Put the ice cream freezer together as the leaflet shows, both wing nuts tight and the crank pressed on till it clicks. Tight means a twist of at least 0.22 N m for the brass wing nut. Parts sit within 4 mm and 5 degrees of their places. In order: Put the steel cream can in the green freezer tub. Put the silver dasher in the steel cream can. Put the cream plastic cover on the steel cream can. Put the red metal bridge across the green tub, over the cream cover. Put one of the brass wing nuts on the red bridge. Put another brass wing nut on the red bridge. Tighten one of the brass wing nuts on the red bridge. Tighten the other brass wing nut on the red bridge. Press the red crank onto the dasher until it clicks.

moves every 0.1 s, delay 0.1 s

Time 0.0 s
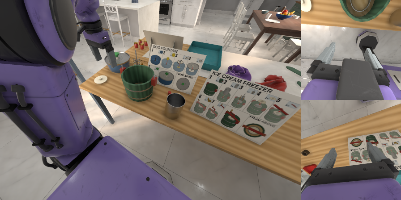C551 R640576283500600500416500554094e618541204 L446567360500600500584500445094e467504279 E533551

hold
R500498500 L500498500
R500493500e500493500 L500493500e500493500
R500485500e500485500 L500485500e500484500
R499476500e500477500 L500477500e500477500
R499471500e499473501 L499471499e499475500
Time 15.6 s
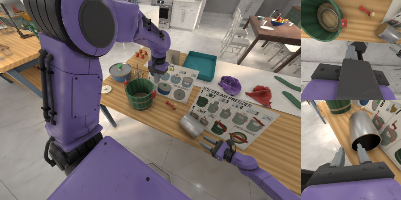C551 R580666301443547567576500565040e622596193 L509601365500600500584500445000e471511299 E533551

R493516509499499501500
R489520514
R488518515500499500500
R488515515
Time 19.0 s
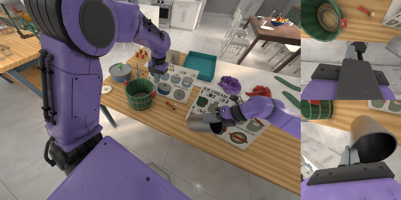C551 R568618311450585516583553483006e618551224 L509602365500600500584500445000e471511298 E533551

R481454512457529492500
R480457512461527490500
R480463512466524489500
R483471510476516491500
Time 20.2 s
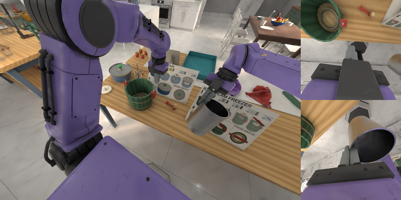C551 R557594319462588472561501421006e590536251 L509602365500600500584500445000e471511298 E533551

hold
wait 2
R500493499
R500487499
R500479500499500499500
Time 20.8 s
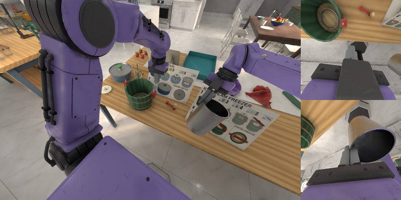C551 R557593319462588472561501421006e590536251 L509602365500600500584500445000e471511298 E533551

R499475500
R499477500
R499483499
hold
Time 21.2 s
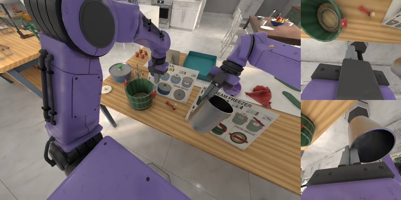C551 R557585319463588471561500421006e588533251 L509602365500600500584500445000e471511298 E533551

R500496499
hold
hold
hold
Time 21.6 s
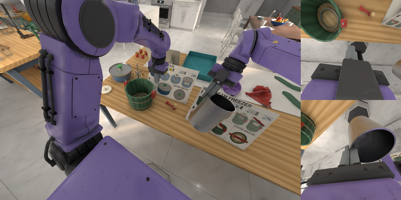C551 R557584319463588471561500421006e588533251 L509602365500600500584500445000e471511298 E533551

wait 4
B500500503
B500500512
R499499499 B500500526
R498499499499500500500 L498500500 B500500541
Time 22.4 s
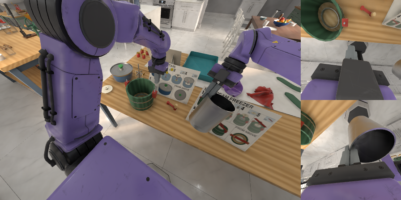C551 R557584319462588472561500421006e587533250 L508601365500600500584500445000e471511299 E533551

B500500553
R497498500 B500500563
R497498500 L497500500 B500500570
B500500575
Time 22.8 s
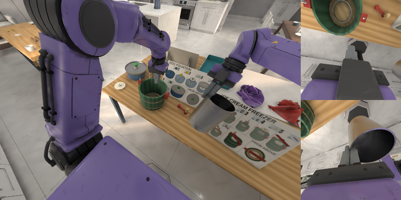C551 R557584319462588471561500421006e588533248 L508602365500600500584500445000e473511299 E533551

B500500577
B500500577
B500500575
R500499499 B500500569
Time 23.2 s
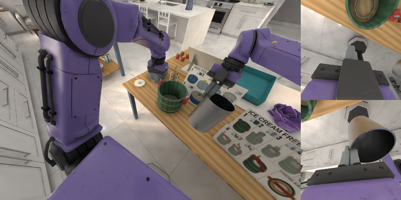C551 R557584319462588471561500421006e588533248 L508602365500600500584500445000e473511299 E533551

B500500561
B500500551
B500500539
L502499499 B500500525
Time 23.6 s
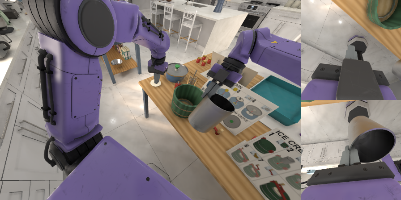C551 R557584319462588471561500421006e588533249 L508602365500600500584500445000e472511298 E533551

R502499498 B500500511
L503499499 B505500502
B515500499
R502499500 B528500499
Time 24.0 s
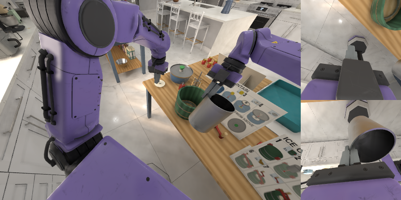C551 R557583319462588472561500420006e588533251 L509601365500600500584500445000e471511299 E533551

B539500500
B549500500
B556500500
B562500500
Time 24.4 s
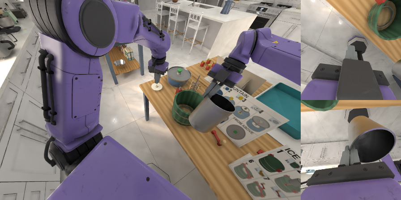C551 R557584319462588471561500420006e586533248 L509601365500600500584500445000e470511296 E533551

L500500499 B565500500
B567500500
B565500500
B562500500
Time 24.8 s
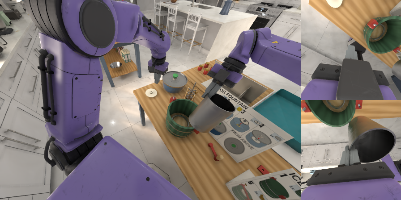C551 R557584319462588471561500420006e586533248 L509602365500600500584500445000e469511296 E533551

B556500500
B548500500
B537500500
B526500500
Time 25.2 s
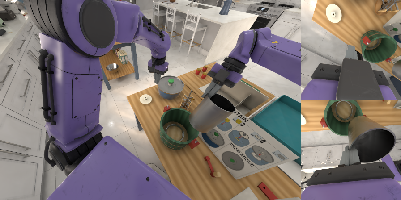C552 R557584318462588471561500421006e586533248 L508602364500600499584500445000e469511296 E533551

B515500500
hold
hold
hold
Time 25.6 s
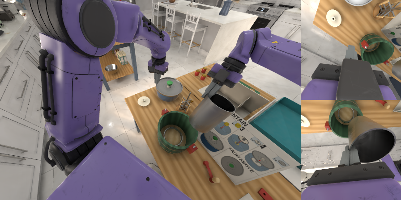C551 R557584318462588471561500421006e587533250 L508602365500600500584500445000e471511298 E533551

hold
hold
hold
R500499500 E492501
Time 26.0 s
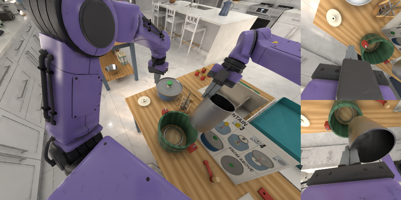C551 R557584319462588471561500421006e588533251 L509602365500600500584500445000e471511298 E533551

E470504
E437508
E403512
E378515
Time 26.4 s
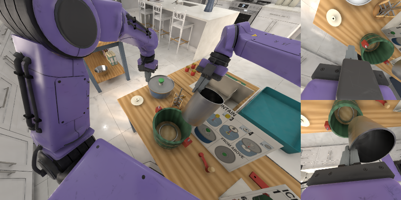C552 R544583327467588466572500430006e584533264 L489601365500600500591500458000e462511294 E524552

E368517
E375516
E398513
E433508
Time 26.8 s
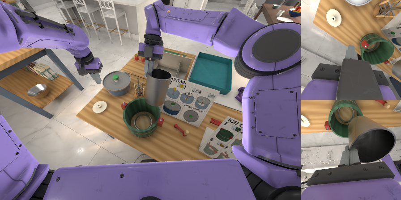C556 R489582337489588454597500476006e556531304 L423600343500600500599500510000e435510267 E494556

hold
hold
hold
hold
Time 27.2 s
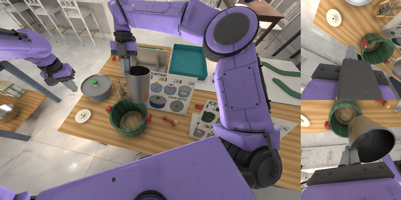C557 R472582334497588453600500493006e543531313 L405600328500600500596500527000e430509256 E484557

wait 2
R496502495501500499500 L499502505
R491508489504500499500 L498506512
R481517480508500498500 L495512523
R474525473511500497500 L493518531
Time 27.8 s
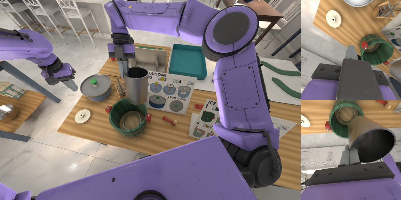C557 R469584332497590456600500493006e542531313 L404601331500600500596500527000e429511258 E484558

R469531468513500496500 L491523537
R468534467514500495500 L491527538
R472535470513499496500 L493528534
R478533476511499497500 L495527526
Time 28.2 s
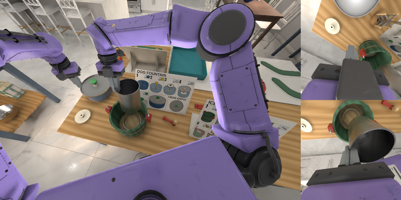C558 R458596321501596472600497493006e538529310 L401609344500600499596500527000e426520269 E484558

R487526485508500498500 L497522517
R494518492 L499516509
R499509496502500498500
R500503498
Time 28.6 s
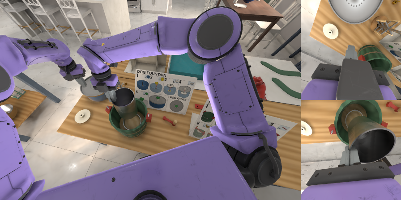C557 R453605316502598481600496493006e532530308 L400617350500600499596500527000e424528277 E484558

hold
L500500500
hold
hold
hold
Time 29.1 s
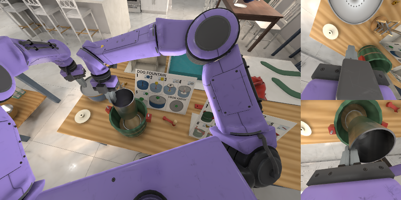C557 R453606316503598481600496494006e531530308 L400618350500600500596500527000e424529277 E484558

hold
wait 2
R499511499
R499526499501500500500
R498543499
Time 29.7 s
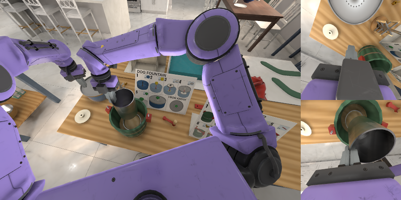C557 R453606316503598481600496494006e530531308 L400618350500600500596500527000e424529277 E484558

R499552499e490520508
R500557499e487524508
R500558499e487526508
R501556500e487528508
